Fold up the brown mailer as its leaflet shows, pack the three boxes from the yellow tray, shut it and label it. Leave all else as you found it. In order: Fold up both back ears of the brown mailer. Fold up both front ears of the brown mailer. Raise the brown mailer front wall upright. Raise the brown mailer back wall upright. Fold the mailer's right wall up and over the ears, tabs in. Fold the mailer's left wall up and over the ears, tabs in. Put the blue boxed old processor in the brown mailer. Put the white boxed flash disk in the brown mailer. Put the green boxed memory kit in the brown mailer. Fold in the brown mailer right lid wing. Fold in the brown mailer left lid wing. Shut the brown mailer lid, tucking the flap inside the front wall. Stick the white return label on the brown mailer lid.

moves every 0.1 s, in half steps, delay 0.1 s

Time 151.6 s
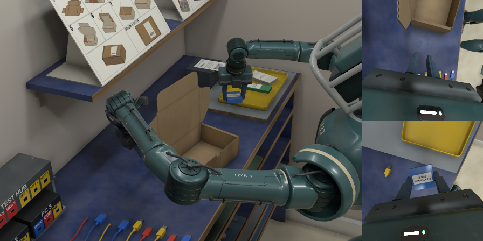C531 R533732665497596526599499515054e608687660 L463718564521594528580500440022e494682489

R447490386499454498500e450492471
R437494393499454498500e440494462
R427498395498454501500e434498454
R423502400498454501500e433500448
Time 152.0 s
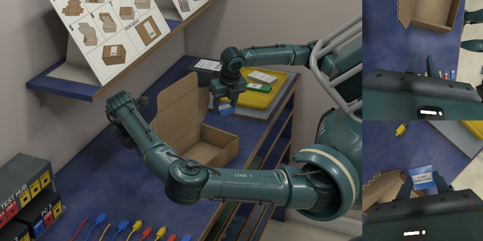C531 R520730641488597523588499548054e595686652 L463718564521594528580500440022e494682489

R420504403500454500500e428502437
R420504403500454500500e431502431
R425504409500458500500e437504428
R453502445501474502500e463502456
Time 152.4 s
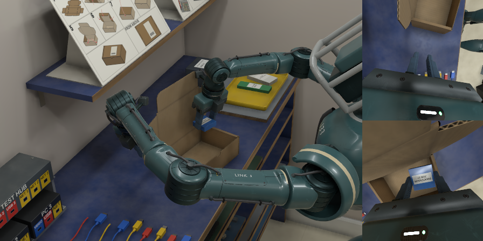C531 R503731620482597517566499575054e580686638 L463718564521594528580500440022e494682489

R484502481
hold
hold
hold
